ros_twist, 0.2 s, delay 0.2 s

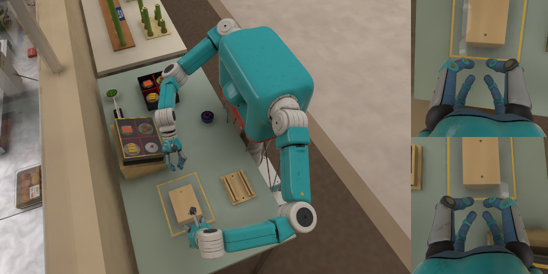R 442 177 98, 5 62 -78, 74 -55 -39, 26, tips 0 -22 122, 18 0 121, 0 17 121, -17 0 121. L 447 455 102, 13 -50 -85, -65 -69 31, 32, tips 0 24 123, 21 0 123, 0 -21 123, -21 0 123. Base. Camera 482 773 1107, -16 -56 -81, -95 32 -3

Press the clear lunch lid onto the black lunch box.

right_twist: {linear: {x: 0.013, y: 0.004, z: -0.005}, angular: {x: 0.01, y: 0.06, z: 0.02}}
right_gripper: {position: 0.033}
right_thumb: {thumb_x: 0.000, thumb_y: 0.000, thumb_z: 0.000}
right_index: {index_x: 0.008, index_y: 0.000, index_z: 0.004}
right_middle: {middle_x: 0.000, middle_y: 0.008, middle_z: 0.004}
right_ring: {ring_x: -0.007, ring_y: 0.000, ring_z: 0.005}
left_twist: {linear: {x: 0.003, y: -0.001, z: -0.011}, angular: {x: -0.26, y: 0.08, z: -0.14}}
left_gripper: {position: 0.033}
left_thumb: {thumb_x: 0.000, thumb_y: 0.012, thumb_z: 0.008}
left_index: {index_x: 0.034, index_y: 0.000, index_z: 0.014}
left_middle: {middle_x: 0.000, middle_y: -0.034, middle_z: 0.014}
left_ring: {ring_x: -0.034, ring_y: 0.000, ring_z: 0.014}
cmd_vel: {linear: {x: 0.000, y: 0.000}, angular: {z: 0.00}}
